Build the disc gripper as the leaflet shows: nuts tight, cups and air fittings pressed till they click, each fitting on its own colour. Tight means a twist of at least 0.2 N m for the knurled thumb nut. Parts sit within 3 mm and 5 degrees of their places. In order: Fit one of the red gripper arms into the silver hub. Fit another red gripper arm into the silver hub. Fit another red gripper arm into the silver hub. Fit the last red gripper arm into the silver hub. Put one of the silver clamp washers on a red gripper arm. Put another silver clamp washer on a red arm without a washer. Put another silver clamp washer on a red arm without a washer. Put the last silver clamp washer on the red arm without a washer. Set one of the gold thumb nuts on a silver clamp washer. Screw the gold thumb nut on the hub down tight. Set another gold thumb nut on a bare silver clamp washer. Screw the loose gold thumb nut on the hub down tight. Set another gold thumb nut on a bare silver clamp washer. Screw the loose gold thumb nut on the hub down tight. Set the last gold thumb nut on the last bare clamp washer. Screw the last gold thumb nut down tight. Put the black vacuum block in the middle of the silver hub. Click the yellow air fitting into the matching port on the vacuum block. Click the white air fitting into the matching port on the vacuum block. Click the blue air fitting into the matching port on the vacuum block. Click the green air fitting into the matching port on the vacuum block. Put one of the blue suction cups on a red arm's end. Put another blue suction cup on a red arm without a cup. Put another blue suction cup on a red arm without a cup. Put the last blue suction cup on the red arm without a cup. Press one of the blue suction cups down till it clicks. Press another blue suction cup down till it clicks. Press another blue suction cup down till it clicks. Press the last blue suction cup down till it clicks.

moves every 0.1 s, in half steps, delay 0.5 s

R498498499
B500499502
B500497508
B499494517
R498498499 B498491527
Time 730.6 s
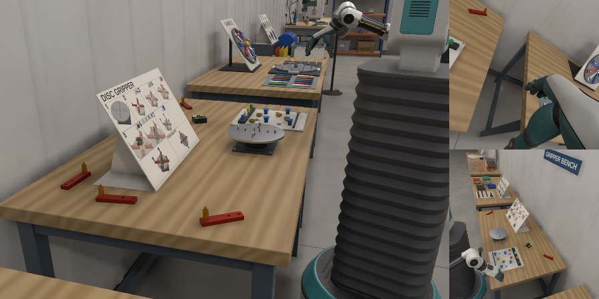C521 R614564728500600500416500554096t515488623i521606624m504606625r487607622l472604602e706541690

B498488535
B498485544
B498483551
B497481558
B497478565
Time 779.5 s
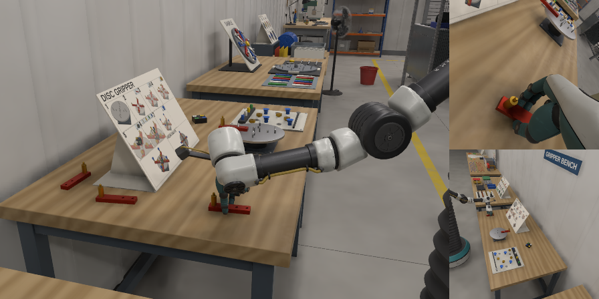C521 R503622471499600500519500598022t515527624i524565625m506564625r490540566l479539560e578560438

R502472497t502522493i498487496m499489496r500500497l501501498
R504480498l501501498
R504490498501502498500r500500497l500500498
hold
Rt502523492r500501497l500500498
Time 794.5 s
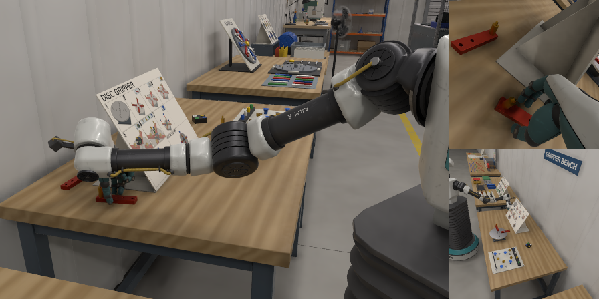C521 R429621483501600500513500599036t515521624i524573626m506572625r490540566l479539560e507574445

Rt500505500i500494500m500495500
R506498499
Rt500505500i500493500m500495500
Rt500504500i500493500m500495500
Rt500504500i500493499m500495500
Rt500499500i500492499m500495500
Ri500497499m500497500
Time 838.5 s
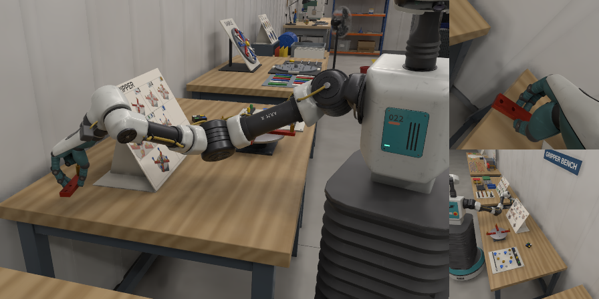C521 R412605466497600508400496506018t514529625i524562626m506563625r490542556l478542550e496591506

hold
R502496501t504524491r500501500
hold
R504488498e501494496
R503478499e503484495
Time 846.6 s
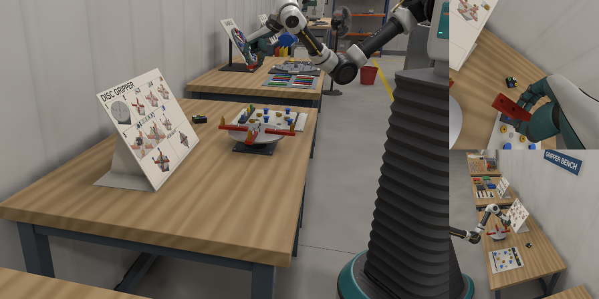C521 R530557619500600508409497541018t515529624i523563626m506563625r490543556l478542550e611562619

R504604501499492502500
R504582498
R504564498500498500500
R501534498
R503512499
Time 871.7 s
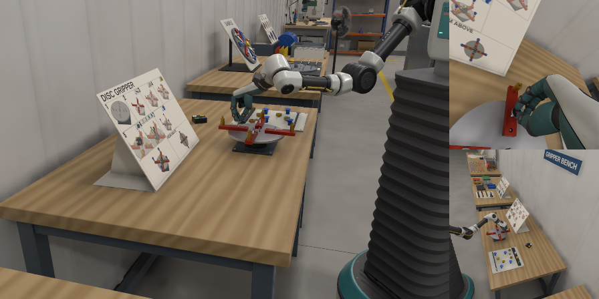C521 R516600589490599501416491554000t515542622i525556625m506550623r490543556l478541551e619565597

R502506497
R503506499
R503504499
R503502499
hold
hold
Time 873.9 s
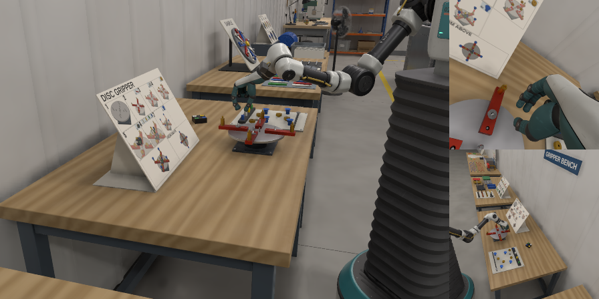C521 R518592599490599501408490538015t515532624i524562625m507562625r490540566l478540559e621570607

R536502608502438494500
R534516607501440496500
R532532608501444496500
R525554592501450496500
R518572567501456498500
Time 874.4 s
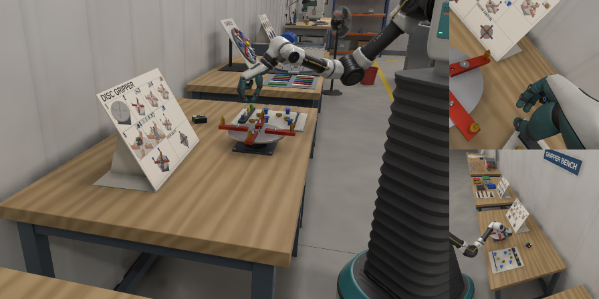C521 R527592629495600498401495485015t515532624i524562625m507562625r490540566l478539560e628566654

R511580534501466498500
R506574513501476498500
R502548501
R503520499502496501500
hold
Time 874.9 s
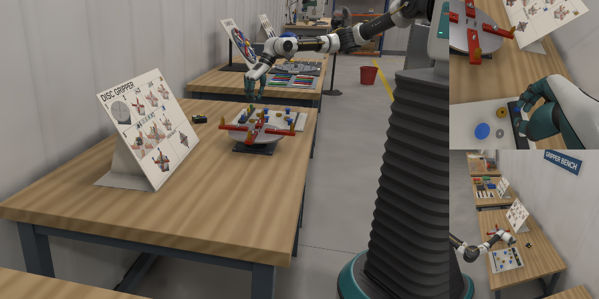C521 R535598655500600499421499439015t515532624i524562625m507562625r490540566l478539560e632542681

hold
hold
R502510497
R502524494
R502530494
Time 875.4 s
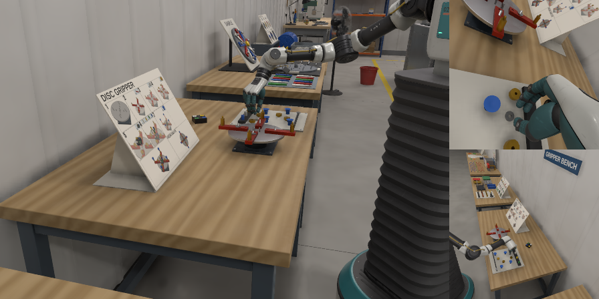C521 R535613659501600499433500426015t515532624i524562625m507562625r490540566l478539560e628550673

R501524496
R502516497
R504510498
R503502499
hold
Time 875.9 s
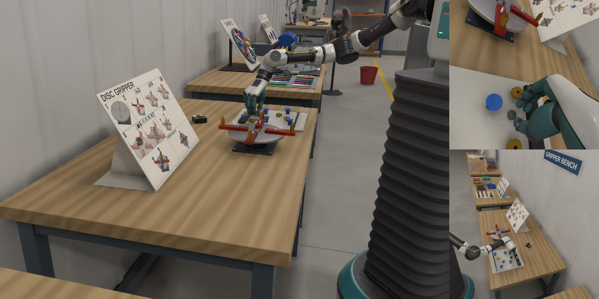C521 R536616659500600500433500426015t515532624i524562625m507562625r490540566l478539560e628551672

hold
Rt500504500i500496500m500495500
hold
Ri500495500m500495500
Rt500504500i500495500m500495500
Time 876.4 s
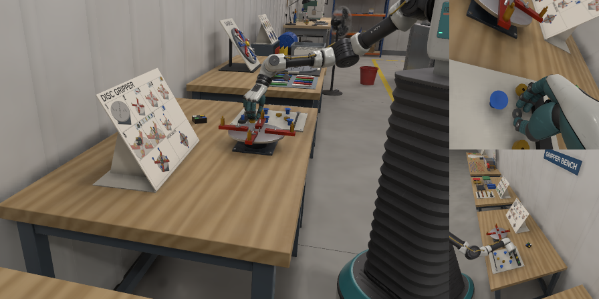C521 R536620659500600500433500426015t515532624i524562625m507562625r490540566l478539560e627553669

Rt500499500i500500499m500495500
Ri500501499m500495500
Rt500504499i499496499m499499499
Rt500509498i499493499m499498498r500500498l501501498
Rt500508498i499494499r500500497
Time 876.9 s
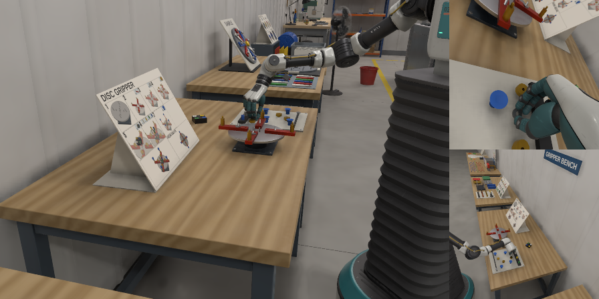C521 R536620659500600500433500426007t515535624i524559626m507557625r490540566l478539560e627553669

Rt501506498l501500497
R503498499t501506498i499496499r500500497l500500498
R503494499t501507498m500499500l500500498
R504488498t501508497i499495498m500498499r500501497l500501498
R502482497t501509497l500501498
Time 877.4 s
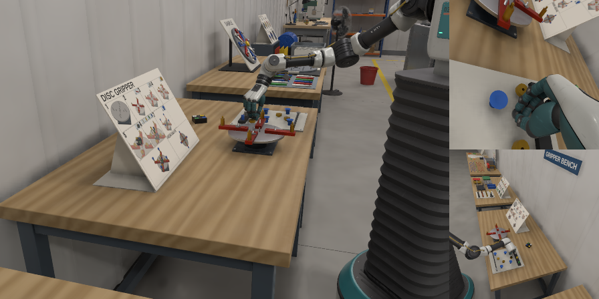C521 R536620659500600500433500426000t515539623i523554625m506552624r490540565l479539559e627553669

R502476497t501509497i499494498m500498499r500501498l500501498
R502476497t501510496i499493497m500497498r500501498l500501498
R503482499t501511496i498492497r500501498
Rt501512495m500497498r500501498l500501498
Ri498491497m500497499r500501498
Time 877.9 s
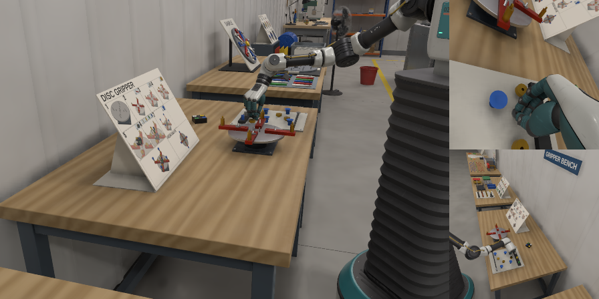C521 R536619659500600500433500426000t515541623i523555625m506550623r490540561l478540555e628553670

hold
Rt501512495i498490496r500501499
R502484497
R501460498
R502430494
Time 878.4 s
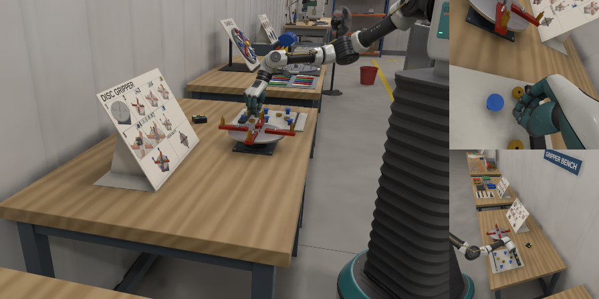C521 R536616659500600500433500426000t516542623i523556626m506550622r490542558l478542552e628551672

R504404486
R507398457497500501500
R511408423496500499500
R516434390
R515460373496500499500
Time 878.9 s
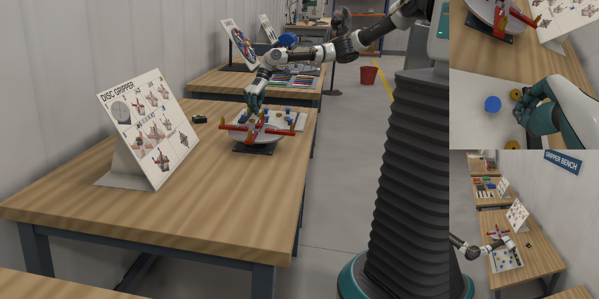C521 R536611659500600500433500426000t516542623i523556626m506549623r490543556l478542551e629550673

R515480363494500498500
R515492363
R516496361496500499500
R516498364496500499500
R516498361496500499500
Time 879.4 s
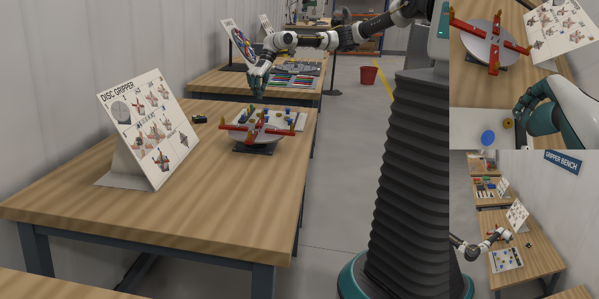C521 R538591642500600498433499426000t516542623i523556626m506549623r490543556l478542551e631540681

R516498361497500501500
R515504370497500501500
R514516385
R512532414497500501500
R508546452
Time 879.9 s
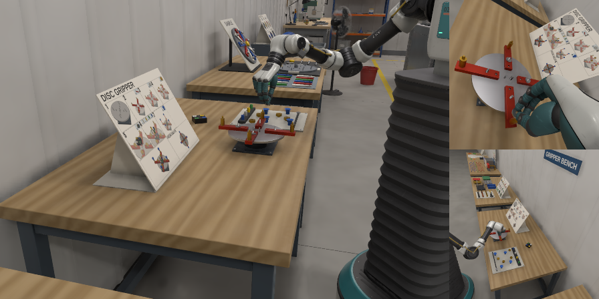C521 R542590609501600494432496426000t516542623i523556626m506549623r490543556l478542551e629562661

R505544482
hold
R503504499
hold
hold
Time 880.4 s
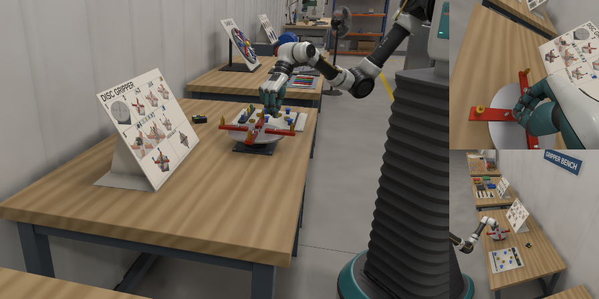C521 R545595581501600492432494426000t516542623i523556626m506549623r490543556l478542551e630576628

R501500498496500499500
R502504501492500497500
R502508501494500498500
R502508501
R502506497
R504504498
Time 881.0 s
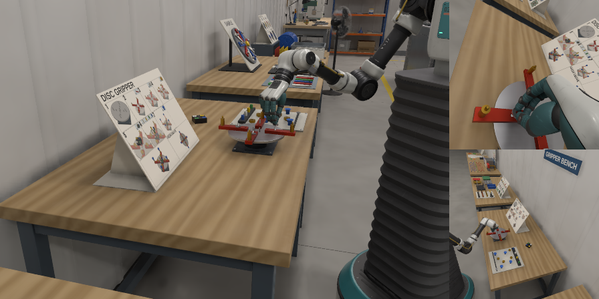C521 R545600581501600491432494426000t516542623i523556626m506549623r490543556l478542551e632577625

R504502498
hold
hold
hold
R501496498500498500500t501510496i499492497m500499499
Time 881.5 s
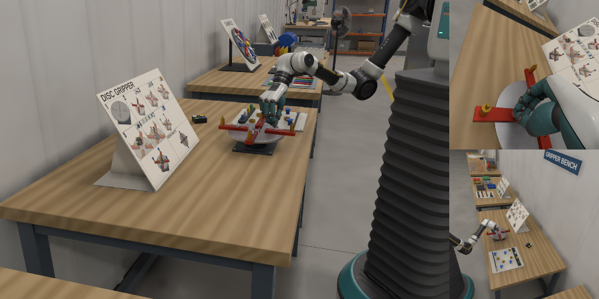C521 R545602581502599488432492427000t516542623i523556626m506549623r490543556l478542551e632577627

Rt500500499i500500499m500507501r500499502l501498502
Rt500488501i500509499m501515502r500498506l501497504
R503494499t499484502i501512500m500517502r500498508l500499504
R503476499i500511501l500499503
R504458505i500505501r500500504
R514452529506490502500r500500502l500500502
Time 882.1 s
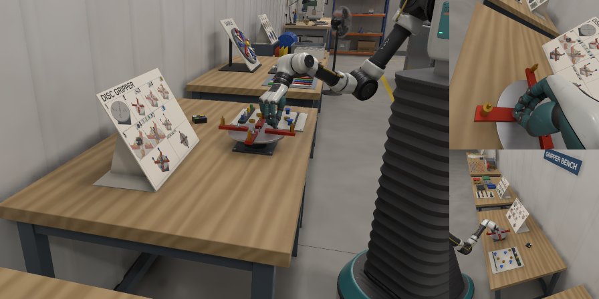C521 R545603581502599488433492426000t516542623i523556626m506549623r490543556l478542551e633578627

R529460560513478499500l501500502
R545478590519464496500
R556494607522454496500l500500502
R567502612526446493500
R571504610527442492500l500500501
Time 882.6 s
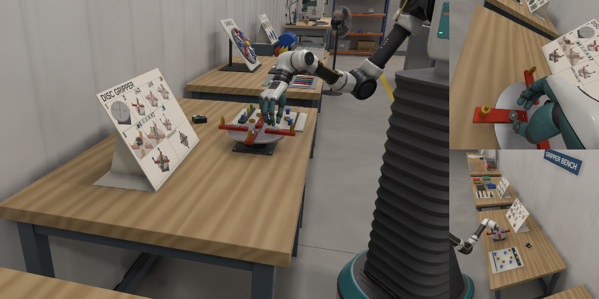C521 R545599581502599488433492426026t515526624i524568626m506568625r490540565l478539556e632577628

R572502608525438488500
R569502606522436486500
R567500605518436483500
R563502604516436484500
R557502605509436482500
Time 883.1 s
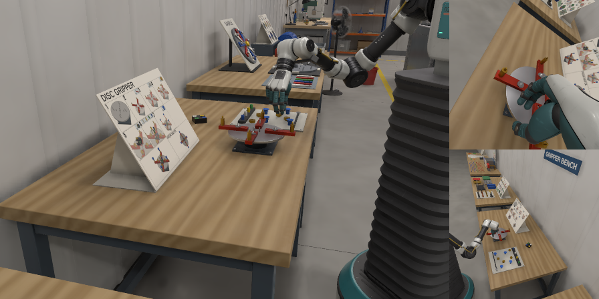C521 R556595603505600505458506409027t515525625i524568626m506568625r490540566l478539559e631568653

R550502605503436481500
R543504605495438482500
R534506604489440483500
R526510602484446487500
R522514597479450491500
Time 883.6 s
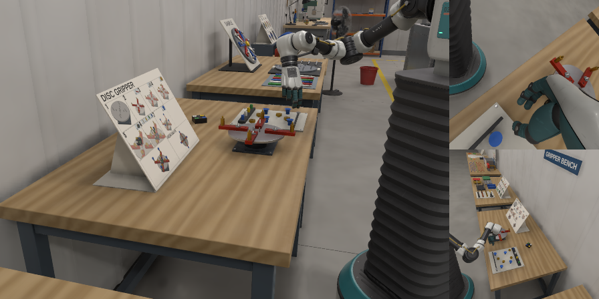C521 R572596630506596526511525404027t515525625i524568626m506568625r490540566l479539559e633549677

R520518595476456496500
R518522592474460499500
R519530590474466502500
R519538583474470502500
R514546555483480503500
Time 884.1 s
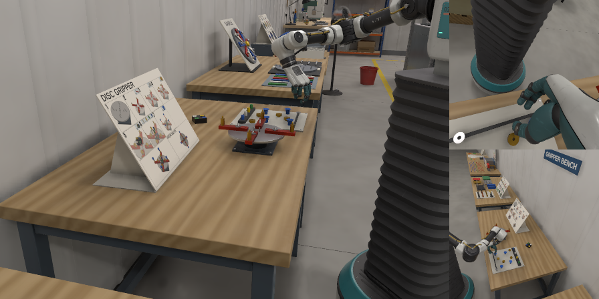C521 R581598656505597525560517422027t515525625i524568626m506568625r490540566l479539559e634532687

R509550523492490502500
R506536502
hold
R501498496
hold
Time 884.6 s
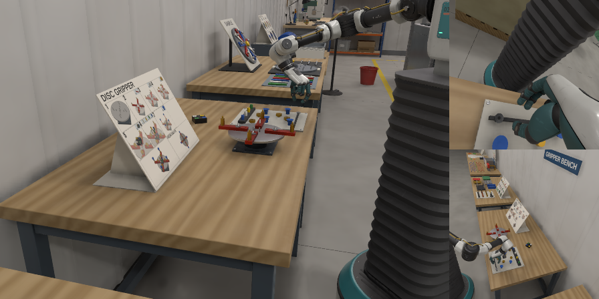C521 R584605678501600504582502443027t515525625i524568626m506568625r490540566l479539559e635527689

hold
R503510499
R504522498
R504526498
R502522497
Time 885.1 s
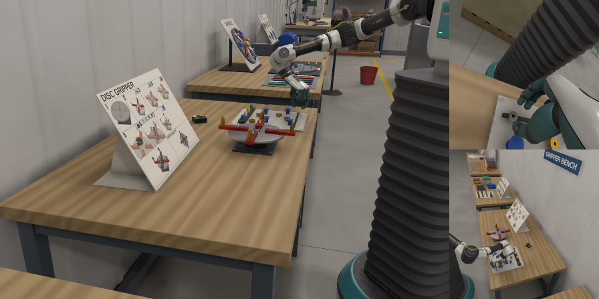C521 R585613681500600500585500447027t515525625i524568626m506568625r490540566l479539559e636536686

R502516497
R502510497
hold
hold
hold
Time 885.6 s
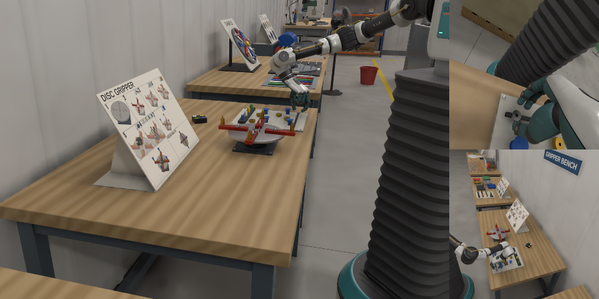C521 R585617681500600500585500447027t515525625i524568626m506568625r490540566l479539559e636540684

R501496498
hold
Rt500506500i500493500m500496501
hold
Rt500505500i500493500m500495500
Rt500505500i500493500m500494500
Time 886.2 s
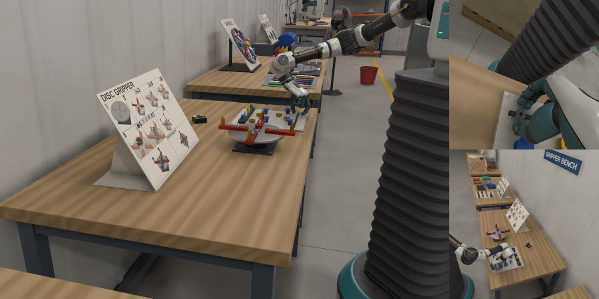C521 R585620681500600500585500447027t515525625i524568626m506568625r490540566l479539559e636544682

Rt500505500i500493500m500494500
Rt500500499i500496500m500494500
Rt501505498i499497498m500498498
Rt501510497i499496498m500497498r500500497l500500498
R501494498t501512497m500498498l501500497
R501492498r500500497
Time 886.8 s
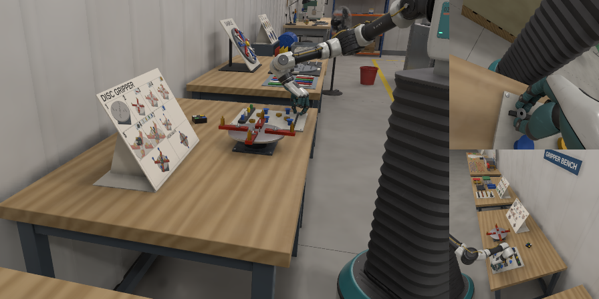C521 R585620681500600500585500447013t515532625i524559626m506562626r490540566l479539559e636544682

R501486498t501509498i499495498m500496498r500500497l501501497
R502482497r500500497
R502478497t502508498r500500497l500500498
R504478498r500500497l500500498
R503480499
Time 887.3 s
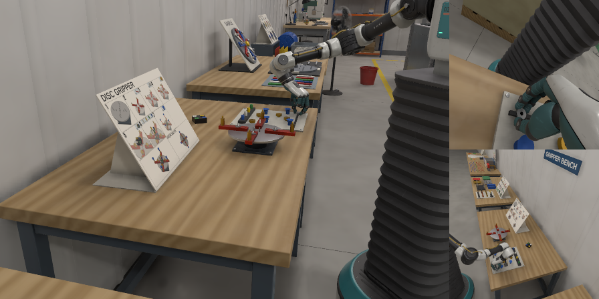C521 R585619681500600500585500447011t515533624i524558626m506561626r490540563l479539557e636544682

Rt502509497r500501497l500501498
hold
hold
Rt501509498r499501499l500501499
hold
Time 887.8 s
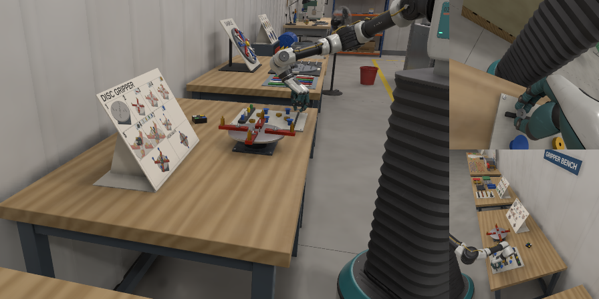C521 R585616681500600500585500447011t515533624i524558626m507560625r490540559l479540554e636540685

hold
R498468489503502499500r500501499
R491442477503506499500
R477424448504514498500
R466426417505522496500
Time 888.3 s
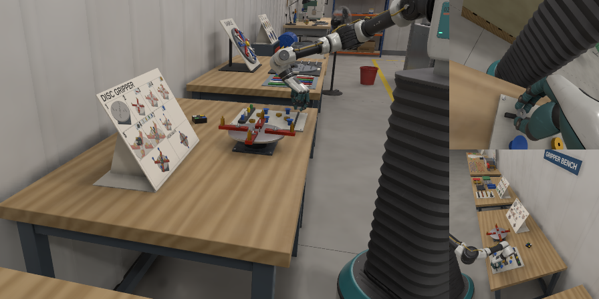C521 R586615681500600500585500447011t515533624i524558626m507560625r490542557l478541552e636539685

R453426397507528497500
R448430393508534498500
R437436396506540502500
R431448398504546505500
R420462401500548507500
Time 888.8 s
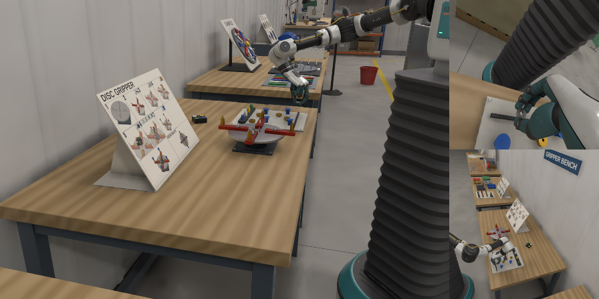C521 R583605675501600502581500442011t515533624i525558626m507560625r490543556l478542551e635531688

R413474403496548507500
R410486404493546507500
R410494401491544506500
R417502397491538503500
R424508394493530500500
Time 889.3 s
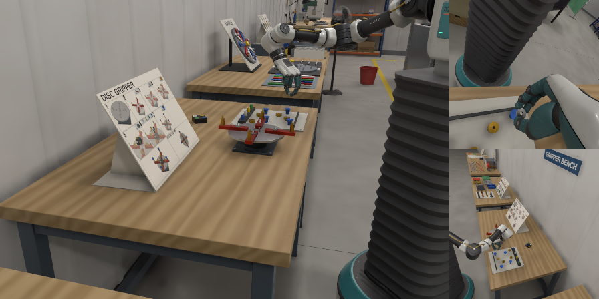C521 R568590650502600507558505419011t515533624i525558626m507560625r490543556l478542551e628539680

R431512387494524498500
R441514386496520499500
R457528399498514499500
R471542421500508500500
R487556455500504500500
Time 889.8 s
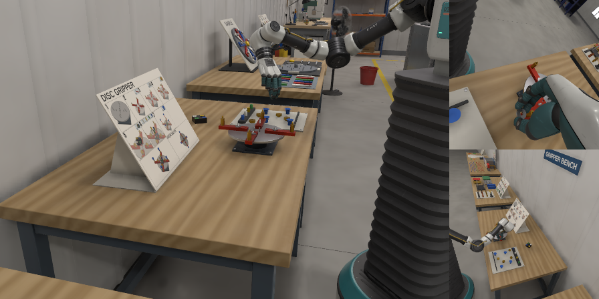C521 R546588625500600500526500403011t515533624i525558626m507560625r490543556l478542551e615552658

R500556486
R506538502
hold
R503500499
hold
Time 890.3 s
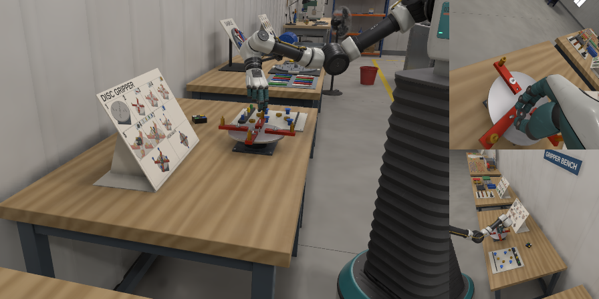C521 R534595600503600497513497401011t515533624i525558626m507560625r490543556l478542551e606554631

hold
hold
R503500499503498502500
R503504499505498503500
R504506498
